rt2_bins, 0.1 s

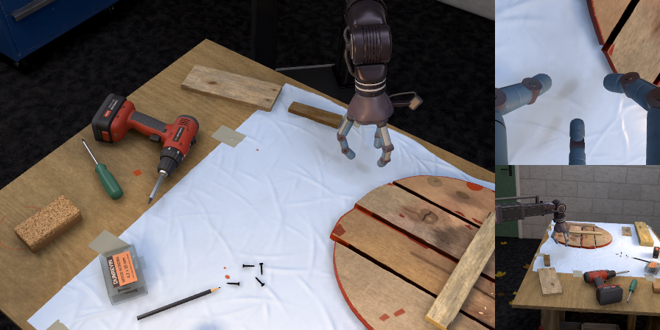R 734 -93 55, 24 10 -97, 73 -68 11, 61, tips 0 -39 147, 34 19 146, -34 19 147. Camera 1500 -462 918, -66 9 -75, 13 99 0

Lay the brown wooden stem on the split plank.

0 111 122 129 131 125 145 145 128 128 128 128 128 128 128 128 128
